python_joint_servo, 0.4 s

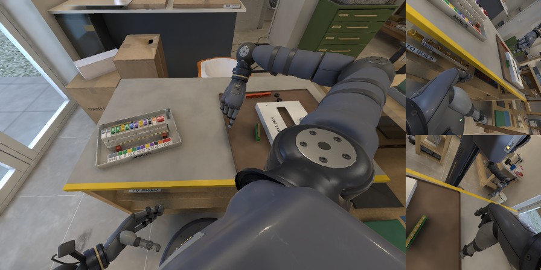R joints 81 92 -88 102 125 -93 -104, 331 -429 110, 0 0 -100, -41 91 0, 66, tips 15 -9 124, 15 100 126, 6 43 74, -10 41 66, -21 39 60. L joints -20 19 -13 127 75 -76 35, 236 9 23, -60 -78 -18, -76 49 42, 96, tips 15 12 123, 21 -106 124, 4 -106 125, -13 -107 122, -28 -104 102. Torso joints 580. Base. Head -43 53. Camera 105 -51 544, 44 -41 -80, -68 -73 0
right.servo_j([1.421, 1.598, -1.533, 1.786, 2.176, -1.623, -1.822])
right.gripper.move(0.066)
right.move_thumb(0.015, -0.009, 0.124)
right.move_index(0.015, 0.100, 0.126)
right.move_middle(0.006, 0.043, 0.074)
right.move_ring(-0.010, 0.041, 0.066)
right.move_little(-0.021, 0.039, 0.060)
left.servo_j([-0.343, 0.334, -0.225, 2.219, 1.316, -1.335, 0.608])
left.gripper.move(0.096)
left.move_thumb(0.015, 0.012, 0.123)
left.move_index(0.021, -0.106, 0.124)
left.move_middle(0.004, -0.106, 0.125)
left.move_ring(-0.013, -0.107, 0.122)
left.move_little(-0.028, -0.104, 0.102)
torso.move(0.580)
base.move(0.000, 0.000, 0.000)
head.move(-0.748, 0.919)

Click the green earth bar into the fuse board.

right.servo_j([1.428, 1.772, -1.611, 1.750, 2.083, -1.782, -2.184])
right.move_index(0.015, 0.103, 0.125)
right.move_middle(0.006, 0.044, 0.074)
right.move_little(-0.020, 0.039, 0.060)
head.move(-0.747, 0.919)
